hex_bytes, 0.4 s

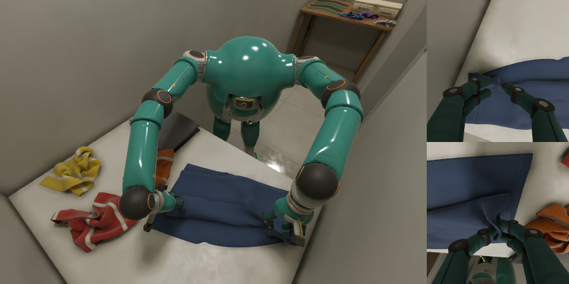R -124 623 277, 15 89 44, -95 1 31, 0, tips 0 -9 145, 12 5 145, -12 3 145. L 195 567 170, -6 100 -8, -97 -4 22, 21, tips 0 20 146, 12 -18 147, -12 -19 147. Base. Camera 1490, 2 76 65, 100 -2 0

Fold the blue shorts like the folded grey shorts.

7CA89D806800800800FFF800800800800800800800800800800800800800800800D4B800800800800800800800800800800800800
